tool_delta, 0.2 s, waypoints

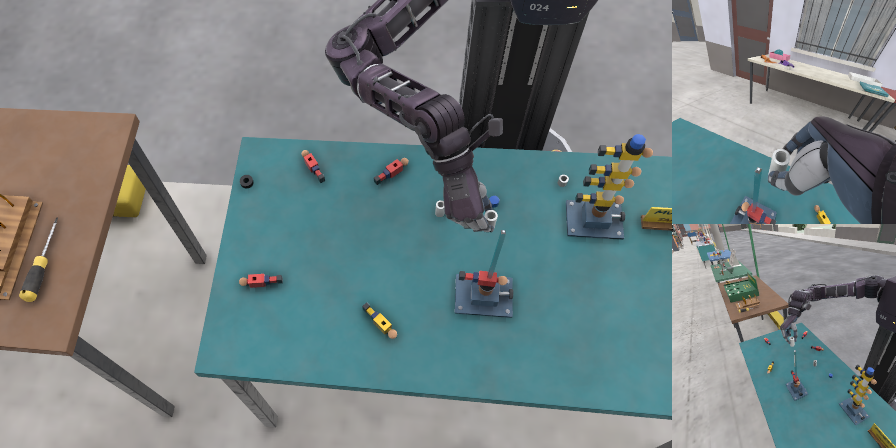R 174 1041 527, 48 88 -5, -11 0 -99, 8, tips 12 24 105, 13 53 106, 6 37 57, -8 35 51, -18 34 46. Base. Camera 1394, -7 89 45, 100 8 0

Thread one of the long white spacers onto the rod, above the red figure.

R519501515500500500492t500506498i501493498m500500500r500500500l500500500 B500500500
